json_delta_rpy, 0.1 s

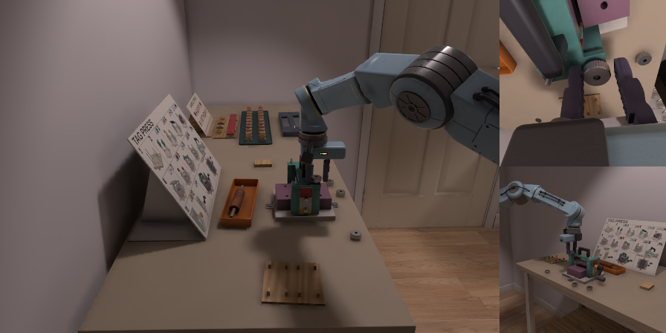R 738 8 122, -1 1 -100, -61 -79 0, 30. Base. Camera 127 605 529, 76 -51 -41, -57 -82 -3

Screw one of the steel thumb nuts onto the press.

{"arm": {"position": {"x": -3.0, "y": 0.7, "z": -0.2}, "rotation": {"roll": 0.1, "pitch": -0.1, "yaw": 12.3}}}
